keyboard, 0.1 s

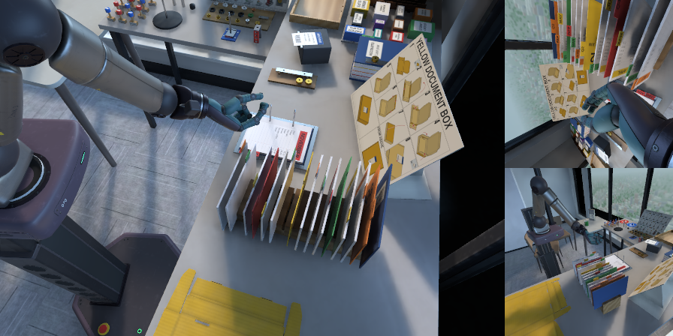R 9 588 567, 83 -8 55, 38 81 -45, 9, tips 15 35 125, 23 59 125, 6 59 125, -10 40 66, -21 39 59. Base. Camera 882, -1 84 54, 100 2 0

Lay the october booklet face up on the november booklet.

> d8 r8 s23 k2 q3 l3
